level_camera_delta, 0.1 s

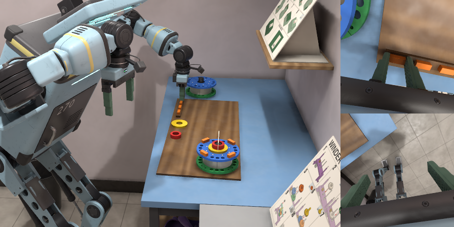R -147 527 1210, 0 100 0, -42 0 -91, 110. L 59 808 1936, -1 100 1, -12 1 -99, 29. Base. Camera 841, 0 42 91, 100 0 0

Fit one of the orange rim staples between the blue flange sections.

L500491500500500500492 B500500500
